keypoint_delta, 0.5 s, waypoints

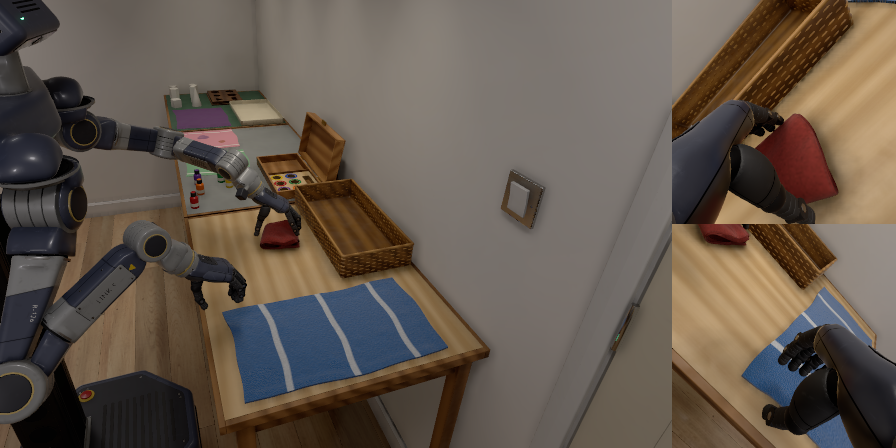R -236 650 773, 4 100 3, 81 -5 58, 50, tips 15 14 124, 21 79 125, 4 80 125, -12 80 121, -28 81 109. L -147 684 1121, 0 100 0, -99 0 -13, 96, tips 15 12 123, 21 -106 124, 4 -106 125, -13 -107 122, -28 -105 102. Base. Camera 1507, 2 50 86, 100 -4 0

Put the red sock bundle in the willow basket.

Rt500501500m500500500r500500500l500500500 L499530499502501504503499500t500500501i500500500m500500500r500500500l500500500 B500500500
